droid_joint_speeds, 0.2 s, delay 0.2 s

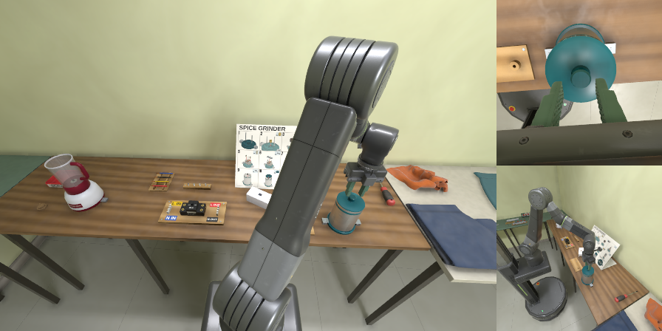R joints 36 38 82 0 60 144, 433 -356 189, 0 0 -100, -1 -100 0, 36. Torso joints 487. Base. Camera -83 1 738, 76 3 -64, 4 -100 0

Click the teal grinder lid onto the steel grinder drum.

[-0.03, -0.29, 0.23, 0.00, 0.06, 0.03, 0.17, 0.000, 0.000, 0.000, 0.00]
